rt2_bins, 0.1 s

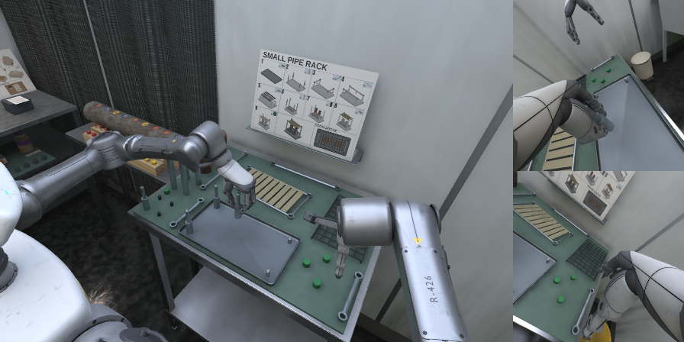R 519 -432 205, 0 0 -100, 100 0 0, 104, tips 9 -10 133, 25 112 135, 7 113 135, -11 113 131. L 576 -100 125, -1 1 -100, -17 99 1, 13, tips 16 -34 134, 27 -64 136, 7 -61 134, -11 -47 60. Base. Camera 40 -458 745, 70 39 -60, 52 -85 4

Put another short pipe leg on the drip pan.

0 128 128 128 128 128 128 0 128 128 128 128 128 128 128 128 128 128 128 128 134 110 126 127 128 141 255 128 128 128 128 128 128 128 128 128 128 128 128 128 128 128
